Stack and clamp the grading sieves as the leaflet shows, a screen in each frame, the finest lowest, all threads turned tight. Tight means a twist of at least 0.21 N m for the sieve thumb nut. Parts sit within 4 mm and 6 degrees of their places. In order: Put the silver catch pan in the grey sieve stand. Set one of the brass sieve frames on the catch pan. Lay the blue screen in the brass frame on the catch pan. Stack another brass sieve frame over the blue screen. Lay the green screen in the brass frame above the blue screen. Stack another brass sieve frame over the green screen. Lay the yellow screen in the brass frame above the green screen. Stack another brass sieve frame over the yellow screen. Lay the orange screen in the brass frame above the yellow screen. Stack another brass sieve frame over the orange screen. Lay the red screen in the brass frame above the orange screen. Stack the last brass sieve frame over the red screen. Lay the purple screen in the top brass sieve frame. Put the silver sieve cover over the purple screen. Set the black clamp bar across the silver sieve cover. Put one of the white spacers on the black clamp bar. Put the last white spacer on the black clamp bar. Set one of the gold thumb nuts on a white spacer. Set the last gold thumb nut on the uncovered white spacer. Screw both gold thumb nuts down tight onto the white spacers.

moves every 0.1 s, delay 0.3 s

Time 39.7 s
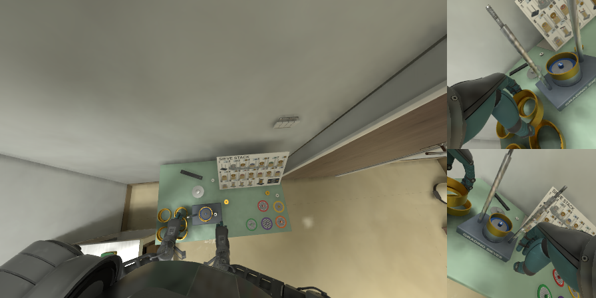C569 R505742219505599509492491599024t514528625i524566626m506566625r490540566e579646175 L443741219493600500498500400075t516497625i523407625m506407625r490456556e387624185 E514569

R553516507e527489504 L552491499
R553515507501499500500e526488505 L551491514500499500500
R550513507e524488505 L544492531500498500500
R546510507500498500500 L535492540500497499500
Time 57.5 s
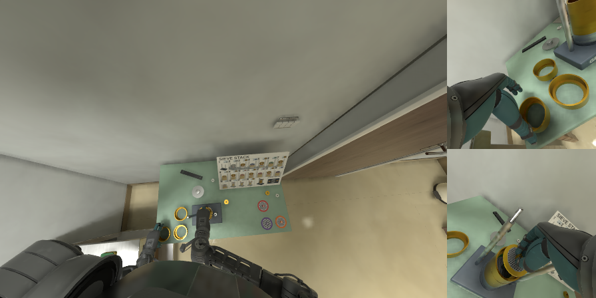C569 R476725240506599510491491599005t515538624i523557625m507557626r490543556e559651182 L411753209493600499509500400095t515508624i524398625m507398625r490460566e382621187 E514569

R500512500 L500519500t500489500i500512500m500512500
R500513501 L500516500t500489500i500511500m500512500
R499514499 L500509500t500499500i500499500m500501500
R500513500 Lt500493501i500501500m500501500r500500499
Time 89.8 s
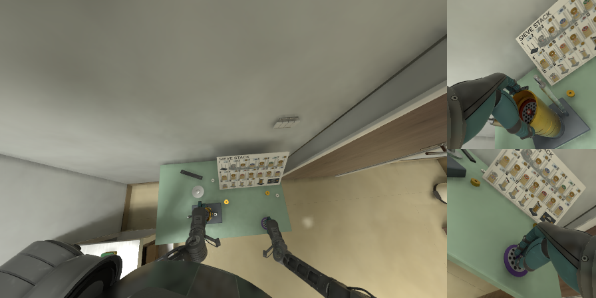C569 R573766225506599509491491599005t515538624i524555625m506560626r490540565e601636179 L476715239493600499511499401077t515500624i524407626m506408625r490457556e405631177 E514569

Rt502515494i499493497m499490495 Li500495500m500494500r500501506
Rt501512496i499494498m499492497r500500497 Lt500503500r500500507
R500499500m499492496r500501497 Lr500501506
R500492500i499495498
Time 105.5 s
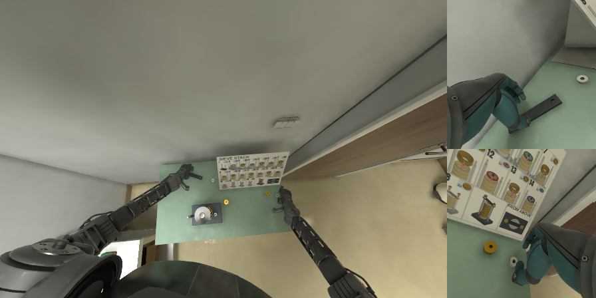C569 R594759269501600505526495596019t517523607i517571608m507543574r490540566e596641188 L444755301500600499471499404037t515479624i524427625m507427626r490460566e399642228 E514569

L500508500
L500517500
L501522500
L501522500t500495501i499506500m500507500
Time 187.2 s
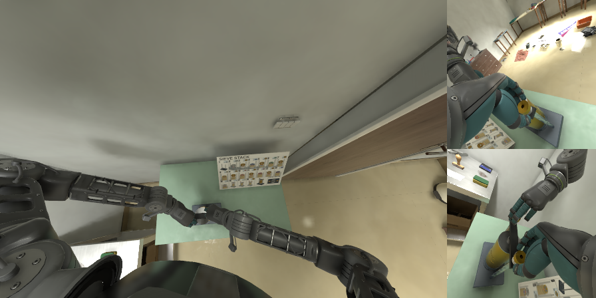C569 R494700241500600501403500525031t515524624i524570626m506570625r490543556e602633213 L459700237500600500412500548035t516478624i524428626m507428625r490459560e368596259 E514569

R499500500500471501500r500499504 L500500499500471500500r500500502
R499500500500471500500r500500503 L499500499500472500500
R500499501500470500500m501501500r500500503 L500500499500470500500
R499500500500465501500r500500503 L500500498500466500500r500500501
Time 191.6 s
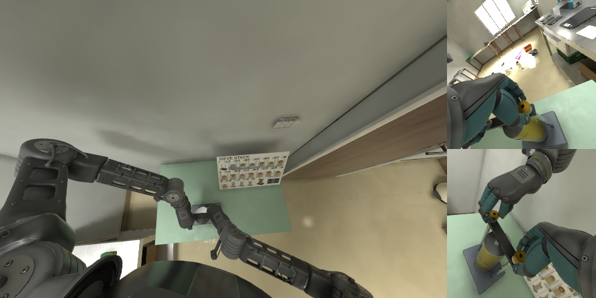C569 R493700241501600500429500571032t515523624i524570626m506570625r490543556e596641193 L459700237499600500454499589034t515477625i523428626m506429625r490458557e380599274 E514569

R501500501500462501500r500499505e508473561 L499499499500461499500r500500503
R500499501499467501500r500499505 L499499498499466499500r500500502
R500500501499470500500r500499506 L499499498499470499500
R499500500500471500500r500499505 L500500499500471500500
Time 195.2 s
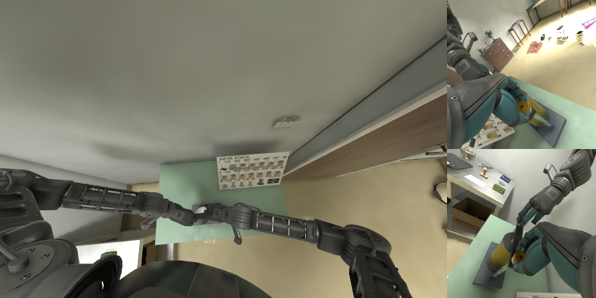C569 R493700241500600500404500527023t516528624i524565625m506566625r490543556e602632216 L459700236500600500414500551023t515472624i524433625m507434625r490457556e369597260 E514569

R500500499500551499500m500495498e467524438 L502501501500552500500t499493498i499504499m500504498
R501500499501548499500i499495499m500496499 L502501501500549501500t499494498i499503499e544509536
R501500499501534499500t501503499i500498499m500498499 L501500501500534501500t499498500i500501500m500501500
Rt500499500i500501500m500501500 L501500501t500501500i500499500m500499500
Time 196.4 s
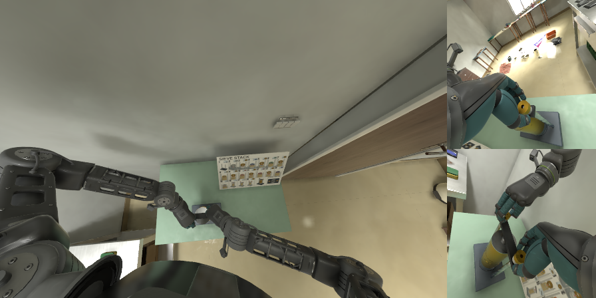C569 R493700241501600501416500555033t516523624i524570626m506571625r490543556e598639199 L459700237499600500434499575034t515477624i524428626m507428626r490458556e377598270 E514569

R500500500499469501500r500499504 L500499498500469499500
R499500500499471501500m501501500 L499500499500471500500r500500502
R500500500499471501500 L499500499500471500500i499501500
R499500500500471501500r500500501 L500501499500471500500r500500501
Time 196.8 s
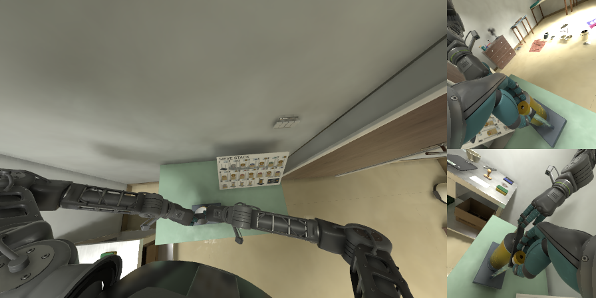C569 R494700241500600501400500505033t515523624i524572626m506571625r490540564e603628223 L459700236500600500405500530035t515478624i524428626m507428626r490460564e367597256 E514569

R500500501500470500500 L500501499500470500500
R499500500500470500500 L501500499500469500500
R499500500500465501500 L501500499500464500500e499511477
R499500500500458501500 L501500499500457500500
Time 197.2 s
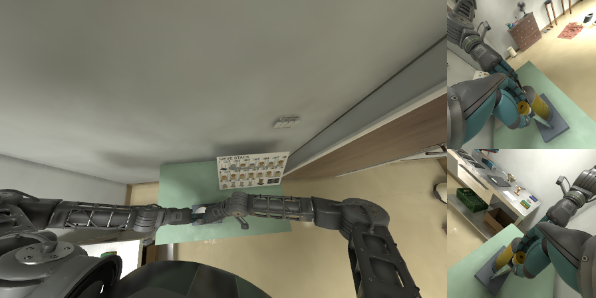C569 R494700242500600501408500461034t515523624i524572626m507572625r490540566e596617243 L459700236499600500401499485034t515478624i523429626m507428626r490460566e362599241 E514569

R499500501500452501500 L501500500501451499500
R498500500500448501500 L501500499501447499500
R498500499500448501500t500504500i500494499m500496500 L502500499500447500500t500495500i500506500m500506500
R499500500500451501500 L502500500500449500500
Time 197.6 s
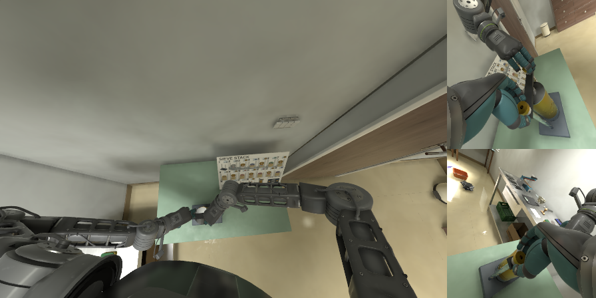C569 R494701243500600501443501418034t515523624i524572626m507572625r490540566e584615253 L459700236500600500426500433034t515478624i523429626m507428626r490460566e362605230 E514569

R500501501500463501500i500494500m500496500 L501501500500462500500t500495500m500506500e520528470
R499501500500481500500t500499500i500501500m500501500 L500501499500480501500t500498499i500501499m500501499
Rt500509498i499498499m499497499r500500499 Lt501492498i500504499m499505498r500500498
Rt502521494i498491497m499491497r500500497 Lt501485496i499507498m499507497r500500497
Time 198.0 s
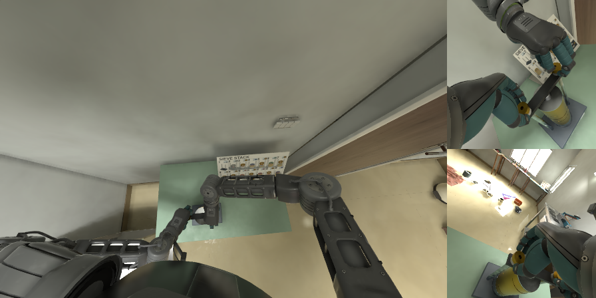C569 R493701243500600499505499400028t515524624i524566625m507568625r490540566e567614259 L460700236501600500484500401026t515474625i524434626m507433626r490460566e370618215 E514569

R500500500t503533488i498484495m499484494 L500500499t502482495i499509497m499510496
Rr500500497 Lt502482494i499509497r500500497
Rt504529489m500489496r500500497 Lt501482495i499510497m500510496r500500497
Rt504526491m500491497 L500500499t501483495
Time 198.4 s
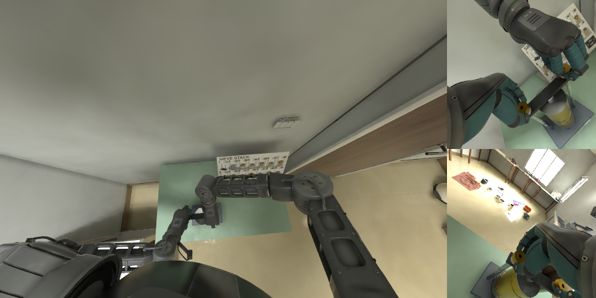C569 R493701243501600500510500401022t515528624i524566625m506564624r490540564e565614259 L460700236500600500489500401023t515472624i524435625m506434625r490460563e371619214 E514569

Rt503523492i498487496m500493497r500500497 Lr500500497
Rt503519494i498490498m500494498r500500497 Lt501484496i498509498m500509497
Rt502515496i498492499m500496499 Lt500486496i498508498r500499497
Rt502512497i498494499m500498499r500501498 Lm500508497
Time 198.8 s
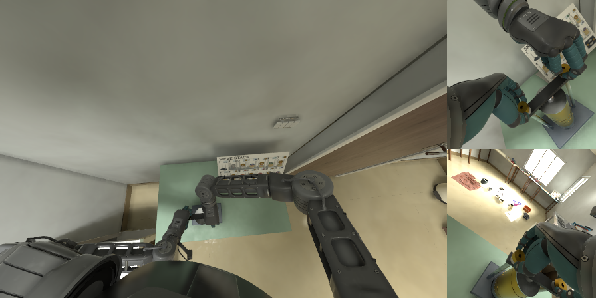C569 R493701243501600500510500401021t515528624i524565625m506563624r490540561e565614259 L459700236499600500489500401022t516472624i524435625m506434625r490460561e371619214 E514569

R500500499500503500500t502508498i499495498m500499499r500501498 L500500499500503500500t500488497i499507498r500499498
R500500499500519500500t502506499i499496499m500500499e518500497 L499500499500520500500t500489497m500507497r500499498
R501500499500538499500r500501499 L499500499500538500500t500490498m500507498
R501499499500551499500t502511498i499495499m500499500r500502499 L499500499500551500500i499506499r499499499
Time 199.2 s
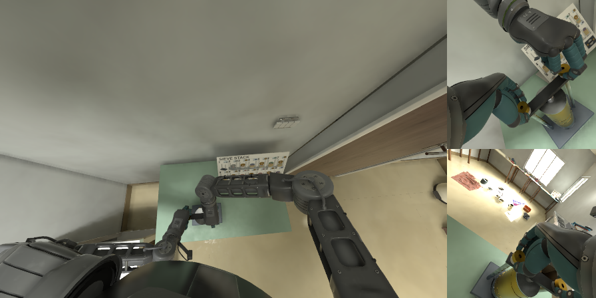C569 R493701243501600500510500400023t515527624i524566626m506564624r490541558e565614259 L460700236500600500488500401023t515472624i524435625m507434625r490459557e371619214 E514569

R502499498499555499500t503514496i499493498m500496499e551504479 L499500498500555500500m499506498
R502499498499553499500 L498500499499553500500
R501499498499549499500t504515496i499492498m500495499 L498500499499549500500t500492498m499505498
R501499497499543500500t505513497e535511468 L499500499499544500500t499494498i499505498
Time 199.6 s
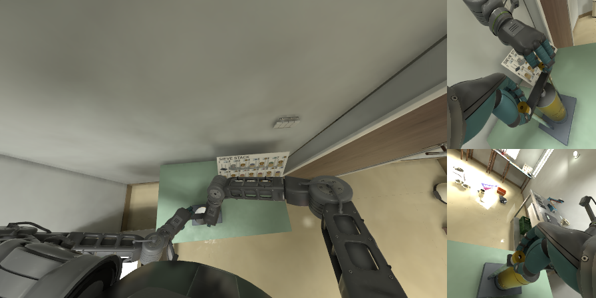C569 R493701243501600501449501414023t514527624i524565625m506565624r490543556e582615254 L459700236499600501432500427023t515472624i524435626m507434625r489457556e363607228 E514569

R500499497499536500500e530521459 L499500500500537500500t499495499m500505499
R501499497500532500500i499493498m500496499e523524455 L499500500500531500500
R501499498500530499500t505512498 L499500500500529500500t500492498i500506499m500506498
R501499498500530499500t506511498i499495499m500497499 L499500501500529500500t500490497i499507498m500507497
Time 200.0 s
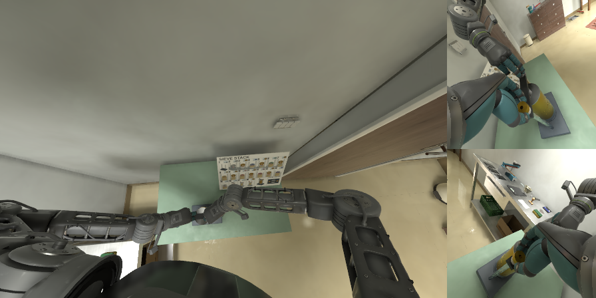C569 R494700242500600500409500458023t513527624i524565625m506565625r490543556e596619242 L459700236499600500402499480024t515472624i523434625m506433625r489457556e361599240 E514569

R500499498500529500500t506509498 L500500501500529500500
R501499498500529500500t506508498i499495499m500497499 L500500501500529500500t499492498
R501500498500529500500t504506499i499496499m500498499r500500501 L500500501500529500500t499491498
R500500499500532499500t502504499r500499502 L500500501500532500500t499487496i499508498m500508497e519498536
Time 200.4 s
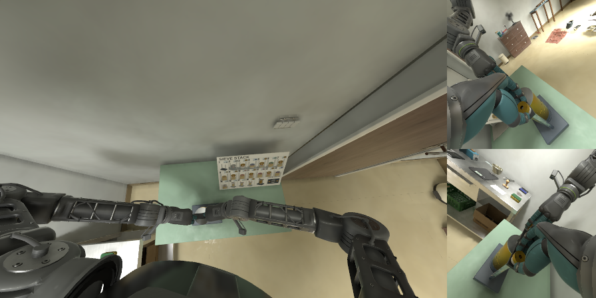C569 R494701242500600500400500497023t514527624i524565626m506565625r490543556e602627227 L459700236500600501402500520023t516472624i523434625m506434625r489457556e364597250 E514569

R500500499500539499500 L501500501500539501500
R500500500500546499500t502505499m500496499r500499502 L501500502500546501500
R501501500500552499500t502508499i500495499m500495499r500500501 L501500501500553501500
R501501501500556499500t502509498i499494498m500494498r500501499 L502500501500557500500t499486496
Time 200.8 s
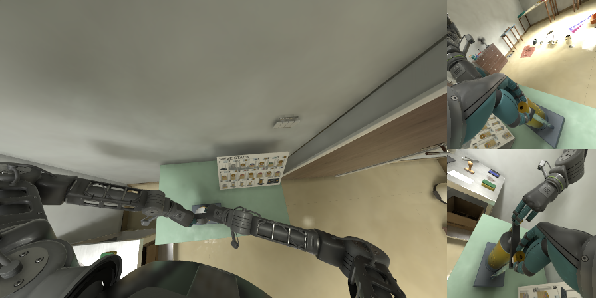C569 R493700241500600500409500541024t516527624i523565626m506566625r490542557e601636207 L458700236500600501421500561023t516472624i523435625m506434625r489457556e371597264 E514569

R501501501500556499500t501509498e451518442 L502500501500556500500i499508498
R501501500500551498500t501507499i499496499m500496499 L503500501500551501500t499488497i499507498m500506498
R501501500500534498500t500502500i500499500m500499500r500499500 L503500501500534501500t499495499i500502499m500502499
Rt500499500i500501500m500501500r500499501 Lt499501500i500499500m500499500
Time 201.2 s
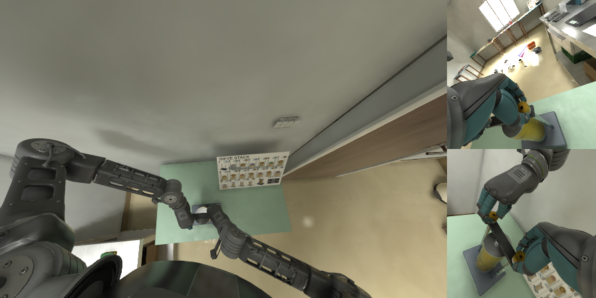C569 R492700241499600499460500592023t516528624i524565625m506566625r490543557e586644181 L458700236501600500484500599023t516472624i523435625m506434625r489457556e388600280 E514569

R502501500500489500500t501497500i500503500m500503500 L501500501500489500500t498503500i500497500m500496500
R501501500501468500500t501495500i500505500m500505500r500500501e535493526 L501500500500468500500t498504500i500497500m500496500e470494483
R501500500501454501500t500495500i500506500m500505500r500499504 L500500500500454500500
R500499500501449501500t499497500m500503500r500499505 L499500501500449500500i500498500m500498500r500501502
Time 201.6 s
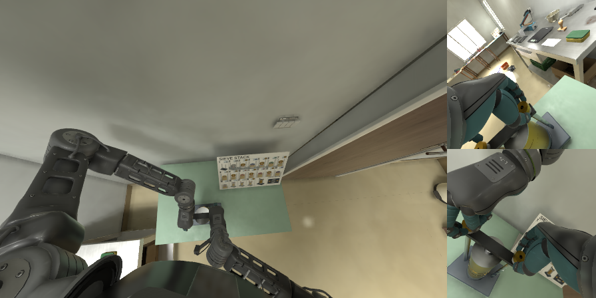C569 R492700241500600500482500598026t516526625i524567626m506568625r490542558e579646175 L459700237500600500507500600027t516474624i524432625m506433625r489457556e395602284 E514569

R500498499500447501500i500502500r500499505e541479561 L498500500500447499500r500501505
R500499500500448501500m500499500r500499504 L498499500500447499500i500499500m500499500r501503506
R501499501500453501500i500499500r500499503 L499499499500452499500t500501500i500499500r501502506
R501499500500459502500 L500499498499459499500r501501505
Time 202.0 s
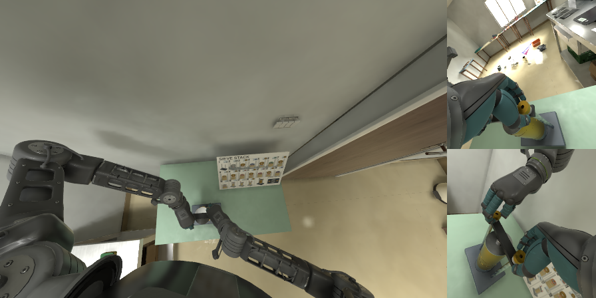C569 R493700241501600500431500573035t516522625i524572626m506572625r490541562e592642188 L459700237499600500450499587032t515477624i523430625m506430625r489458557e382599275 E514569

R500499500499469501500 L500499499499470499500r500500504
R500500501499483501500 L499499500500484499500
L499500500
L500500499500499500500
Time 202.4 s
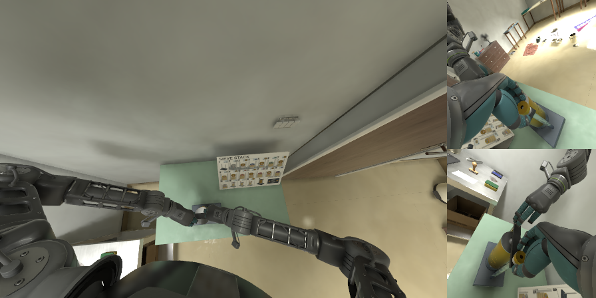C569 R494700241500600501401500515035t516522625i524571626m506571625r490540565e602631218 L459700236500600499407500536034t515477624i523429625m506429625r490460564e367596257 E514569

L501500500
Rr500500501
R500500500500498500500
R499500501500492500500 L501501499
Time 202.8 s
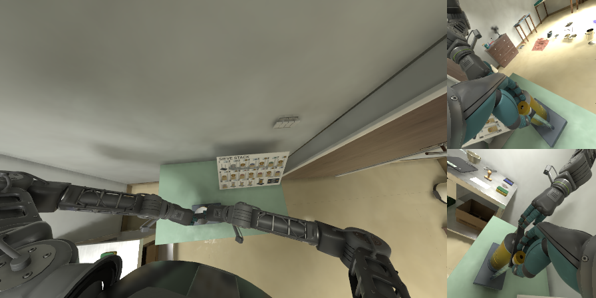C569 R494700241500600500401500510035t516522625i524571626m506571625r490540565e602630220 L459700236500600500405500531034t515477624i523429625m506429625r490460566e366596255 E514569

R499500501500488500500
R500500501500486500500e497489524
R500500499500488500500t499506500i500494500m501495500 Lt500491500i500510500m500509500
Lt500494499i500503499m500503499
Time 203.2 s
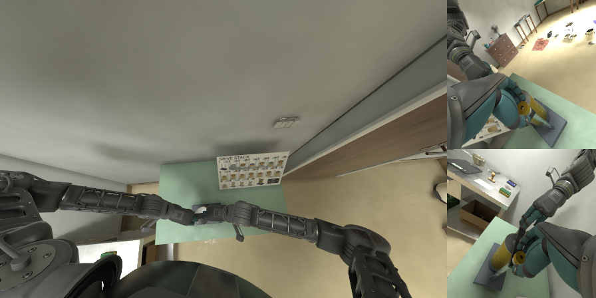C569 R493700242500600500400500501035t516522625i524571626m506571625r490540566e602628224 L459700236500600500405500531034t515477624i523429625m506429625r490460566e366597255 E514569

Rt500506500i500494500m500495500 Lt500498500i500502500m500502500
Rt500506500i500494500m500495500 Lt500497500i500502500m500502500
Rt501506498i499497499m500497499r500500499 Lt501484496i499509498m500508498r500499498
R500500500t502519494i499491497m500492496r500500498 Lt503472491i498515496m499514495r500500497
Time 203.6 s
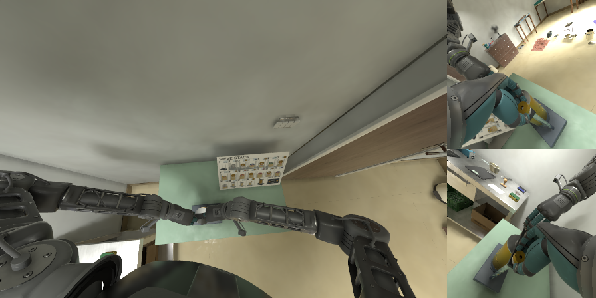C569 R494700242500600500400500490025t515526625i524566626m507567626r490540566e601626229 L459700236500600500405500531026t515474624i524433625m506433625r490460566e366597255 E514569

Rt503530488i498487495m499487494r500500497 Lt503468487i498517494m499515493
Ri498486495m499486494r500500497 Lt503468487m499516493r500500497
Rt504531488i497485495m499486494r500500497 Lm500515494r500500497
Rr500500497 Li497516495
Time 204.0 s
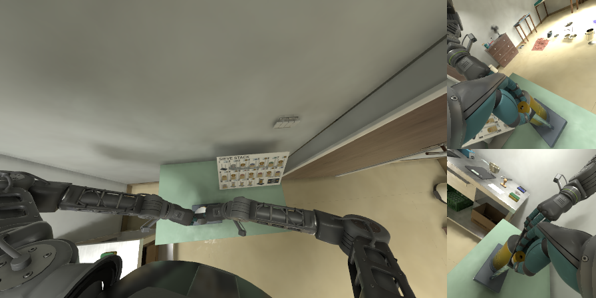C569 R494701242500600500400500491022t515528624i524564625m506566625r490540565e601626229 L459700236500600500405500531021t515472624i524436625m505436625r490460563e366597255 E514569

R499499500500504500500t504530488r500500497 L501499500500504500500r500499497
R499499500500512500500t503529488i498486495r500500497 L501500500500511500500t503470488i497515495m500514494
R500499500500519500500t503528489i498487495m500488495r500501497 L501500500500517500500t503472489i498514495m500513494r500499497
R500499500500524500500t503527490i498487496 L501500500500521500500t502474490m500511495
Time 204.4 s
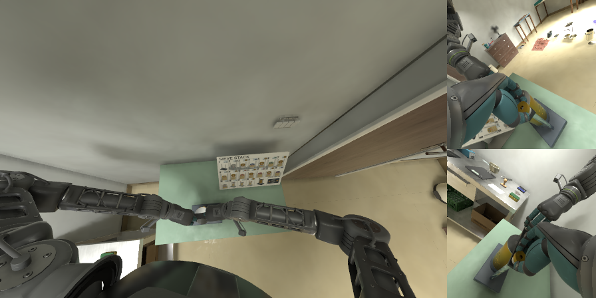C569 R494701242500600500400500491021t515529624i524564625m506565625r490540561e601626229 L459700236500600500405500532021t515471624i524436625m506436625r490460560e366597255 E514569

R500499501500526500500 L501500500500524500500t500475491i498513496m500510496r500499498
R500499501500526499500t504526490i498488496r500501498 L501500499500524500500e518500525
R500499501500526499500t504525491m500488495 L501500500500524500500t498476491r500499499
R500499501501526499500 L501500500500524500500r500499499
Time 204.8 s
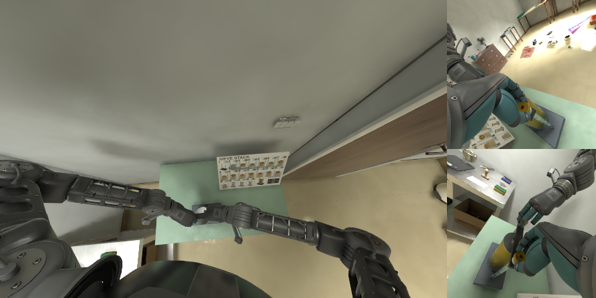C569 R493700241500600499402500522021t514529624i524564625m506565625r490541558e602632216 L459700236500600500418500557021t518472624i524436625m506437624r490458557e371596264 E514569

R500499501501526500500m499489495r499501499 L501500499500524500500
R500500501500526500500t504524491r499502499 L500500499500524501500t496476492i499513496m500508497
R501500501500526499500 L500501500500524501500e515508512
R501500501500526499500 L500501500500524500500
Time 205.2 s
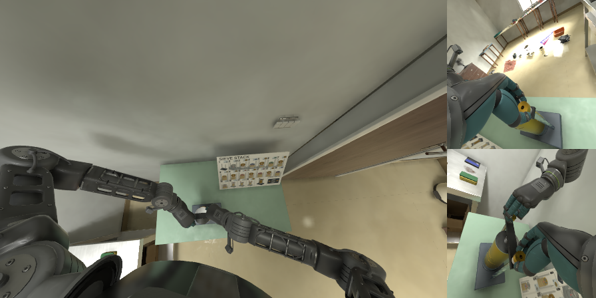C569 R493701241500600500414500551021t514529624i524564625m507565625r490542556e600637204 L459700236500600500438500578021t519472624i523435625m506437625r490457556e376597271 E514569

R501500502500526499500t504526491m500488496 L500501499500524500500t494477492
R501500502500525499500t505527490i498487496m500488495 L501501500501525500500
R501500502501525499500e477508477 L501501500501525501500
R501500502501526499500 L501501500500524501500t492476492
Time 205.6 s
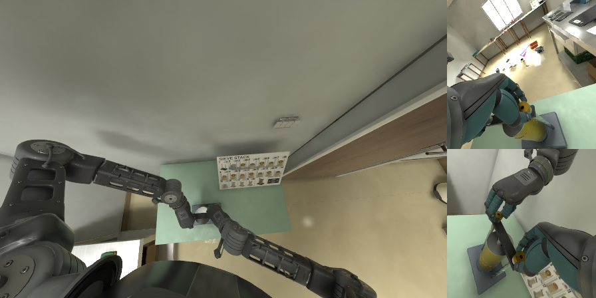C569 R493700241499600499441500581021t513529624i524564625m506565625r489544555e592643187 L459700236500600500470500596021t520472624i524435625m505437625r490457555e385600277 E514569

R502500502500526499500 L500501500500524500500
R502500502500524499500 L501501500500523500500t489476491m501507497
R502500502500518498500t506515496i498494498m500493498 L503501500500517500500t495487496i499506498m501505498
R502500502500508498500t502501500i499500500m500499500 L503500500500507500500t499500500i500499500m500501500
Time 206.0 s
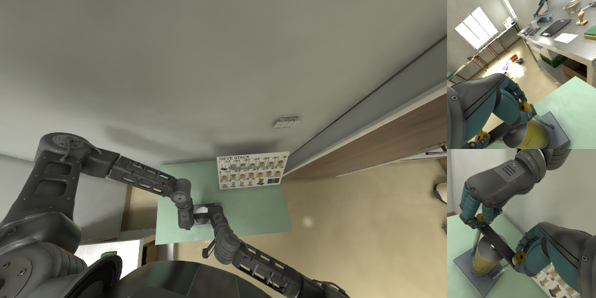C569 R492700241499600500469500595021t511529624i524563625m506566625r489544555e585645180 L459700236499600500499500600020t522472624i524436625m505437625r490457555e391601282 E514569

R503500502500501499500t502498500i500503500m500501500 Lt499503500i500497500m500499500
Rt503497500i500505500m499504500 L502501500500499500500t497505500i500496500m500496500
Rt502495500i500506500m500506500r500499502 Lt495506500i500494500m500493500r500501502
Rt503495500i500506500m500504500r500499505 Lt494505500i499494500m500493500r500501505
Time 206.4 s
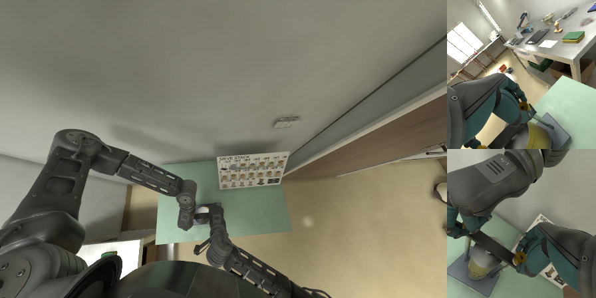C569 R493700242500600500488500599024t510526624i524564625m507566625r489544555e577646174 L459700236500600500517500599023t525473624i524434625m505437625r490457555e397603285 E514569

Rt503497500 Lt495502500i499497500m501495500r500501506
Rt503500500r500499505 Lt496500500r500501505
Ri499500500r500499505 Lr500501505
L500500501t498499500r500501504
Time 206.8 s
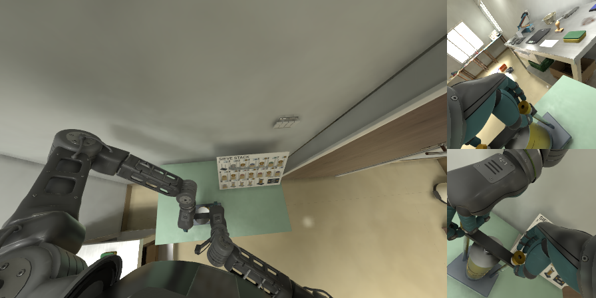C569 R493700242500600500487500599034t513522624i524571625m507571625r489543558e577646174 L459700236500600500517500599035t519478624i524428625m505430625r490458559e398603285 E514569

Rr501498504 Lr500501503
hold
hold
R500500499500485500500e518497514 L499499501500492500500r500500501
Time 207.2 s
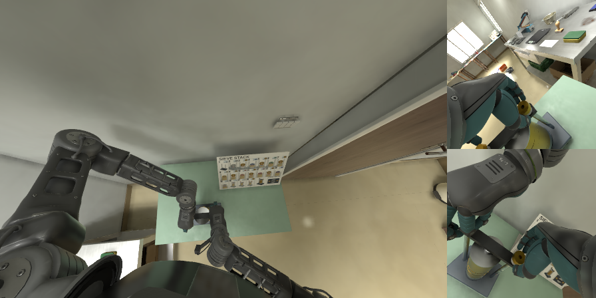C569 R493700242500600500487500599034t515522624i523571625m507571625r490541564e577646174 L459700236500600500517500599034t515478624i523428625m506428625r490459565e398603285 E514569

R499500499500470500500 L498499501500483500500
R501499500501460501500 L499500502500478500500
R500499499500458501500 L499500500500477500500
R502499499500458501500e536484546 L499500500500477499500
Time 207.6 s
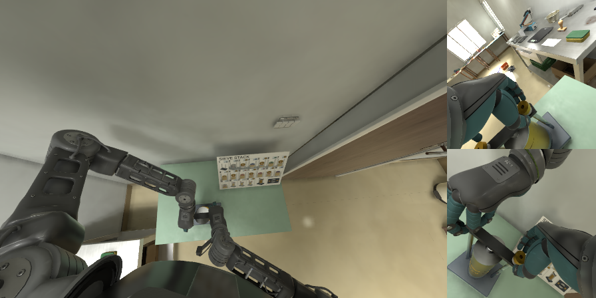C569 R493700241501600500468500595034t515522624i523571625m507571625r490540566e583645179 L459700237500600500506500600034t515478624i523428625m506428625r490460566e394602283 E514569

R501499500500463501500t500505500i500495500m500495500 L499500501500479499500t500495500i500506500m500505500
R501500500500477501500t500503500i500499500m500499500 L500500500500487500500t500498500i500501500m500501500
R500500500500490501500t501513498i500495499m499494499r500501498 Lt501487498i500506499m500505499r500500498
Rt500503500i500496500m500496500r500501500 Lt502477493i499511497m500510497r500500497
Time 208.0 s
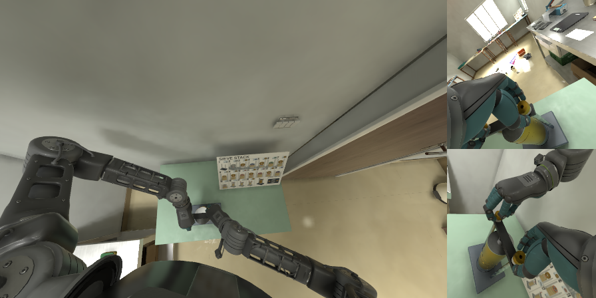C569 R493700241501600501423500564033t515523624i523570625m507571625r490540566e597640196 L458700237500600500474500597033t515477624i523430625m506429625r490460566e385600277 E514569

Rt500497500i500497500 L499500500t503469488i498517495m499515494r500500497
R500500500t500504499i500499500m500499499r500500501 Lm499513495r500500497
Rt501518495i499495498m499493497r500500498 Lt503471488i498517495m499514495r500500497
Rt503530489i498488496m499487494r500500497
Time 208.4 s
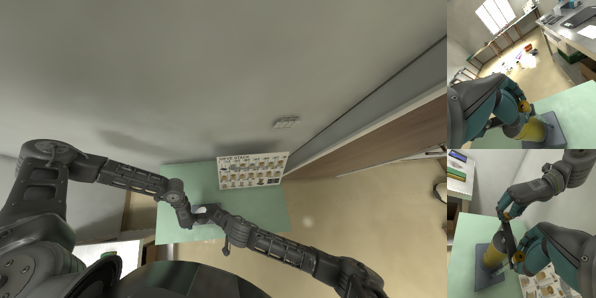C569 R493700241500600500418500557025t515527624i524567625m506567625r490541565e599638199 L459700237500600500470500595023t516471623i524433625m506433624r490460564e384600277 E514569

Rt503530488i498486495m499485494 Lm500513495r500500497
Rt503529488i498485495m500484493r500500497 Lt504470488
R499500501500502500500m500484494r500500497
R499500501499509500500 L500500499500504500500r500499497
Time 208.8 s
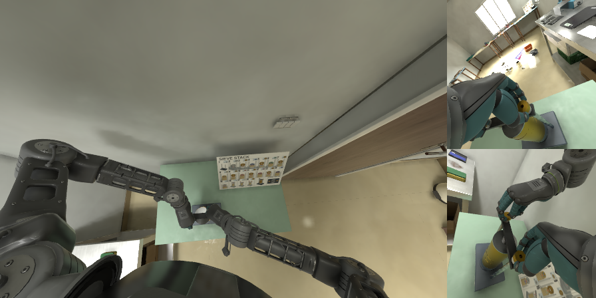C569 R493700241500600500418500557021t515530623i523566625m506566624r490541563e599638199 L459700237500600500470500596021t515470623i524433625m505435624r490460560e384600277 E514569

R499500500499517500500m499485494r500500497 L499500499500509500500
R500500500500523499500 L499500499500512500500
R500500501500526499500t506530488r500501497e481510472 L499500499500514500500r500499499
R500501502500527499500 L499500499500514500500
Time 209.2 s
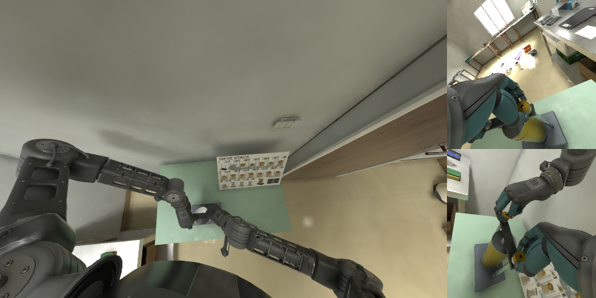C569 R493700241500600499424500566021t513530623i524565624m506566625r490541560e597640195 L459700237500600500475500597021t515470624i524433625m505435624r490459557e385601278 E514569

R501501502500527499500t511529488i498487496m500483493 L499500500500515501500
R501501502500527499500t512530488r499501499 L498500500500515501500i498518494m501510496r500499499e516501511
R500501501500527499500 L498500500500515501500
R499501501500526499500t514529489m499486494r500501499 L498500500500514500500t498470487
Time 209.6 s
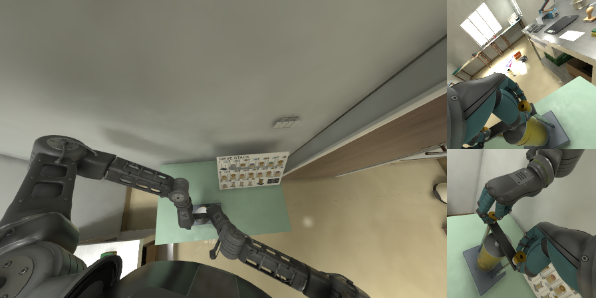C569 R493700241500600500452500588020t508530623i524564624m506566625r490542557e588644183 L459700237500600500494500600021t518470624i524433625m505436624r490458556e390602281 E514569

R499501500500522499500t512522493i497490497m499489496 L498500500500512500500
R500501501t505508498i499497499m500496498 L498500500500508500500t496472488i497517494
Rt500499500i500502500m500501500r500499501 Lt497479492i497513496m500507497
R501501501500500500500t500497500i500504500m500502500 L498500500500500501500t498493498i499504499m500503499
